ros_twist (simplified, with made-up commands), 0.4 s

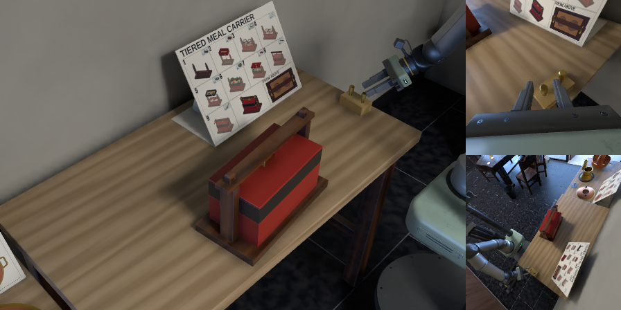R 455 -41 866, 52 62 -59, 77 -64 0, 34. Base. Camera -253 1242 1849, 53 -52 -67, -69 -72 1

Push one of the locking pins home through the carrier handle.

twist: {linear: {x: 0.007, y: 0.008, z: -0.037}, angular: {x: 0.00, y: 0.00, z: 0.00}}
gripper: {position: 0.034}
cmd_vel: {linear: {x: 0.000, y: 0.000}, angular: {z: 0.000}}
